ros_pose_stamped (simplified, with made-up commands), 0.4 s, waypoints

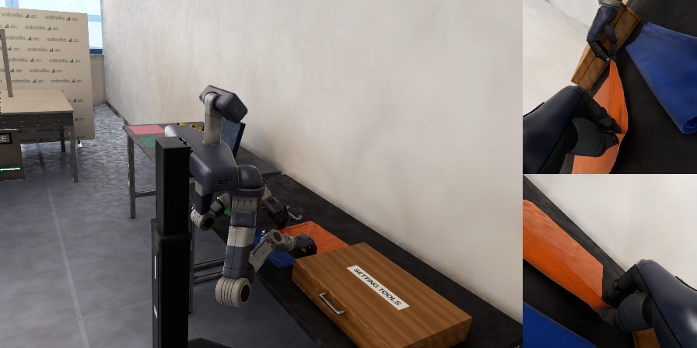R 432 -121 886, 53 0 -85, 83 17 52, 0, tips 15 39 124, 22 51 126, 5 48 125, -13 47 122, -27 49 109. L 433 132 886, 33 -26 -91, -8 95 -30, 0, tips 13 -40 125, 21 -48 125, 3 -49 126, -13 -47 122, -28 -49 110. Base. Camera -475 -1376 1799, 43 83 -35, 90 -43 8
right_pose: {position: {x: 0.4323, y: -0.1213, z: 0.8855}, orientation: {x: 0.618, y: 0.736, z: 0.177, w: 0.212}}
right_gripper: {position: 0.0000}
right_thumb: {thumb_x: 0.0148, thumb_y: 0.0391, thumb_z: 0.1244}
right_index: {index_x: 0.0221, index_y: 0.0506, index_z: 0.1257}
right_middle: {middle_x: 0.0047, middle_y: 0.0477, middle_z: 0.1249}
right_ring: {ring_x: -0.0128, ring_y: 0.0472, ring_z: 0.1219}
right_little: {little_x: -0.0272, little_y: 0.0487, little_z: 0.1092}
left_pose: {position: {x: 0.4334, y: 0.1317, z: 0.8857}, orientation: {x: -0.063, y: 0.974, z: -0.146, w: 0.161}}
left_gripper: {position: 0.0000}
left_thumb: {thumb_x: 0.0129, thumb_y: -0.0399, thumb_z: 0.1247}
left_index: {index_x: 0.0212, index_y: -0.0483, index_z: 0.1250}
left_middle: {middle_x: 0.0030, middle_y: -0.0493, middle_z: 0.1265}
left_ring: {ring_x: -0.0130, ring_y: -0.0466, ring_z: 0.1220}
left_little: {little_x: -0.0278, little_y: -0.0487, little_z: 0.1096}
base: {forward: 0.0000, left: 0.0000, turn_left: 0.000}

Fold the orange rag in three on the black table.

right_pose: {position: {x: 0.4382, y: -0.1214, z: 0.8921}, orientation: {x: 0.621, y: 0.745, z: 0.160, w: 0.186}}
right_gripper: {position: 0.0002}
right_thumb: {thumb_x: 0.0178, thumb_y: 0.0608, thumb_z: 0.1156}
right_index: {index_x: 0.0196, index_y: 0.0363, index_z: 0.1195}
right_middle: {middle_x: 0.0049, middle_y: 0.0423, middle_z: 0.1220}
right_ring: {ring_x: -0.0127, ring_y: 0.0472, ring_z: 0.1219}
right_little: {little_x: -0.0271, little_y: 0.0493, little_z: 0.1092}
left_pose: {position: {x: 0.4359, y: 0.1334, z: 0.8884}, orientation: {x: -0.069, y: 0.975, z: -0.148, w: 0.149}}
left_thumb: {thumb_x: 0.0174, thumb_y: -0.0613, thumb_z: 0.1159}
left_index: {index_x: 0.0197, index_y: -0.0379, index_z: 0.1208}
left_middle: {middle_x: 0.0046, middle_y: -0.0415, middle_z: 0.1225}
left_ring: {ring_x: -0.0130, ring_y: -0.0465, ring_z: 0.1220}
base: {forward: 0.0004, left: 0.0000, turn_left: 0.000}
